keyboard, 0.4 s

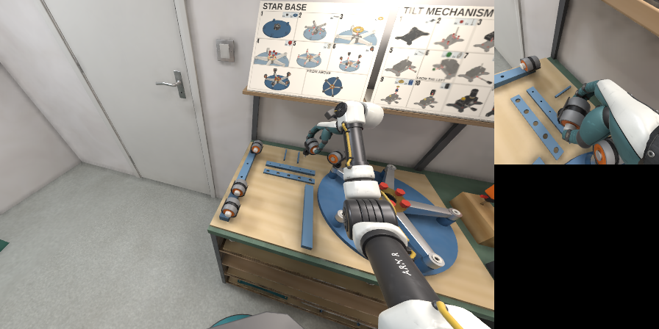R 288 422 589, -26 96 -3, -13 0 99, 58, tips 16 11 125, 25 83 125, 6 86 125, -10 43 56, -22 41 51. Base. Head -13 35. Camera 608, 2 67 74, 100 -2 0

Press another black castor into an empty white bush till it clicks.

> d66 r12 s56 q4 x15
